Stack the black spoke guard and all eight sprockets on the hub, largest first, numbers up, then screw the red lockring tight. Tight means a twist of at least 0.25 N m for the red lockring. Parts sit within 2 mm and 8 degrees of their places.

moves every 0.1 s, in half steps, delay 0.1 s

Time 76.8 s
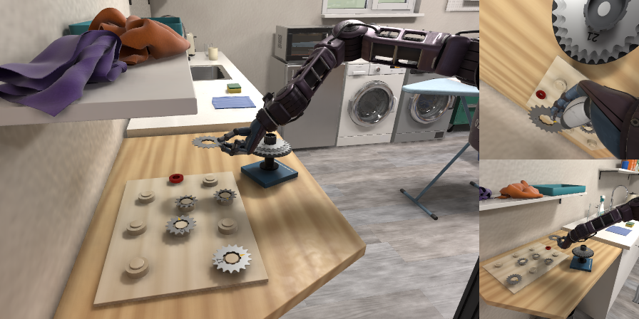C525 R487578441401507485507600502000t513535604i519543605m505543603r491535547l482535543e575523482

R538438531500448497500e566464562
R552466538502454499500e567474556
R560486544502458499500e571498558
R565494548502458499500e578534563
R568498551502456499500m498486491r500501500e582558562
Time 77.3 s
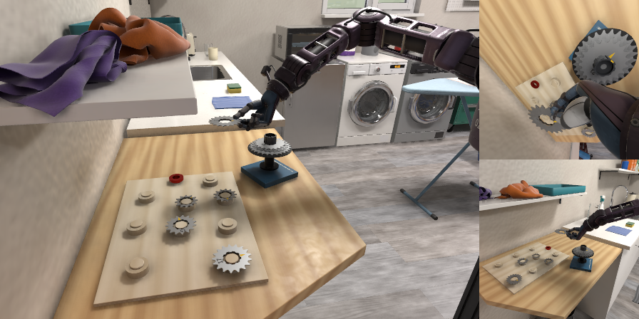C525 R500570450415509448507600505000t513535604i519543605m505543603r491535547l482535543e592520497

R576504554502452499500
R578508557502446499500
R576526554502442499500
R564548546502442499500
R547556532500452500500
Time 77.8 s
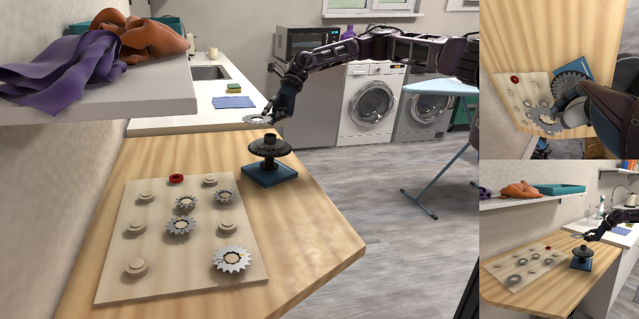C525 R518575463445511417505599510000t513535604i519543605m505543603r491536547l482535543e607532506

R529550520500466500500
R515532509500480500500
R507514502
hold
R503498497502500499500
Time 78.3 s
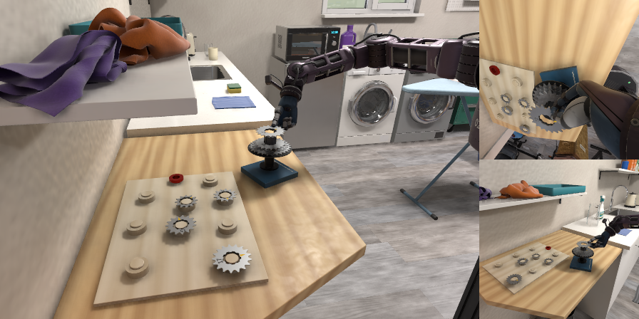C525 R523582465460511409503599511000t513535604i519543605m505543603r491536547l482535543e606536505

hold
R500498497
R500502497
R499508498
R500514500
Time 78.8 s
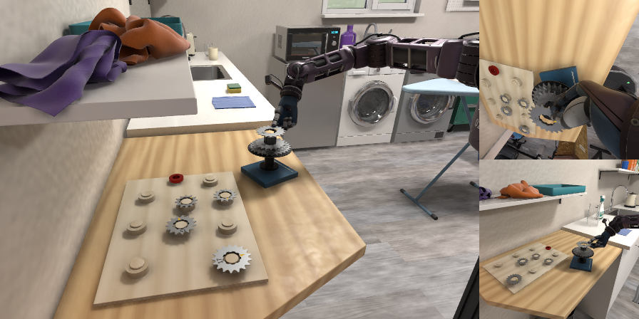C525 R523583466460512409504599511000t513535604i519543605m505543603r491536547l482535543e605536505

R500514500503500500500
R502508499506500498500t506537474m498486492
hold
R502500496
R500500497
